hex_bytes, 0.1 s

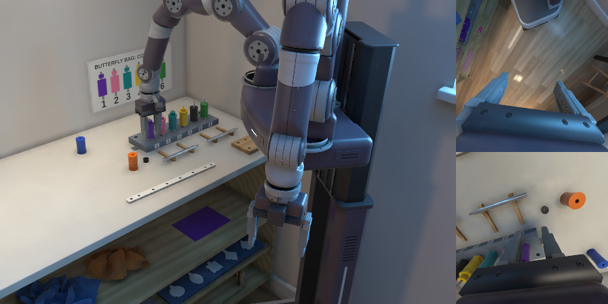R -242 804 1596, 0 100 1, -78 0 -63, 40. L 124 665 824, 0 100 1, 95 0 -31, 94. Base. Camera 1704, 2 48 88, 100 -4 0

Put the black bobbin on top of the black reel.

84A89D8B77FD8187A093D800800800800800800000800800800
